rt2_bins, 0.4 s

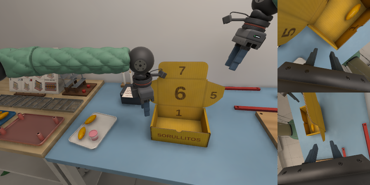R 877 -296 1073, -14 30 -94, 99 7 -13, 40. L 737 2 928, 1 0 -100, -86 -51 0, 41. Camera 304 -143 1310, 78 30 -55, 30 -95 -9

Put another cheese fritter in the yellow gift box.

0 128 129 128 128 128 128 161 125 222 128 127 129 194 160
